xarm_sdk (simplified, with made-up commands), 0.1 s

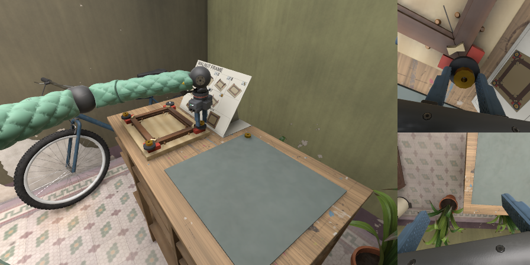R 678 -419 482, 0 0 -100, 0 100 0, 110. L 884 166 74, 0 0 -100, 100 -2 0, 38. Base. Camera 284 -330 519, 64 55 -54, 64 -77 -3
right.set_servo_cartesian([677.6, -419.2, 482.4, 179.9, -0.1, -180.0])
right.set_gripper_position(850)
left.set_servo_cartesian([883.6, 166.3, 74.3, -180.0, 0.2, 88.6])
left.set_gripper_position(295)
base.move(0.0, 0.0, 0.0)

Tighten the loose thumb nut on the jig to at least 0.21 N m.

right.set_servo_cartesian([677.6, -419.2, 482.4, 180.0, -0.1, -180.0])
left.set_servo_cartesian([883.7, 166.8, 74.2, -179.9, 0.1, 105.4])
left.set_gripper_position(2)
